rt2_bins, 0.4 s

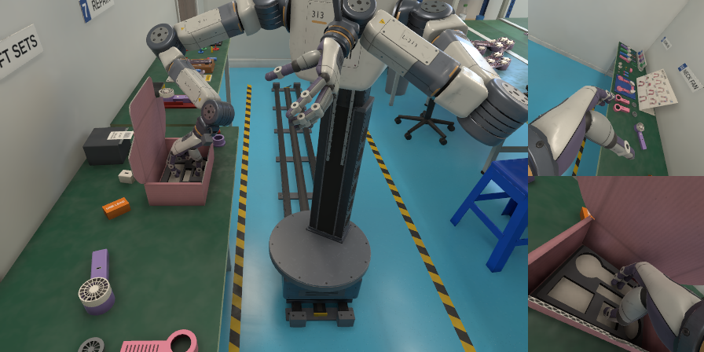R 432 -314 22, 1 -2 -100, 48 -88 2, 46, tips 15 15 124, 24 76 126, 6 76 126, -10 41 62, -22 40 56. L 545 58 401, 58 -67 -47, -65 -73 23, 96, tips 15 12 123, 21 -106 124, 4 -106 125, -13 -107 122, -28 -104 102. Camera 1087 327 671, -70 -39 -60, -49 87 0

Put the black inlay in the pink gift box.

0 128 128 139 128 128 128 133 128 129 128 128 128 128 128 128 128 128 128 129 128 128 132 128 128 128 128 128 128 0 128 128 128 128 128 128 128 128 128 128 128 128 128 128 128
